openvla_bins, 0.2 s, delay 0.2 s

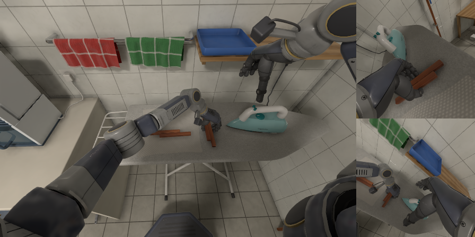R 210 -99 408, 0 64 77, -7 -77 64, 96, tips 15 -12 123, 21 106 124, 4 106 125, -13 107 122, -28 104 102. L 163 57 729, 0 64 77, -100 -2 1, 36, tips 15 -18 124, 21 -70 126, 4 -67 125, -13 -68 122, -28 -90 109. Base. Camera 1494, 0 -64 -77

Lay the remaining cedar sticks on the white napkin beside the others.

128 128 128 128 128 128 255 128 128 128 128 128 128 128 128 128 128 128 128 128 128 128 128 128 128 128 128 128 47 129 119 127 128 131 127 127 130 127 128 128 128 128 128 128 128 128 128
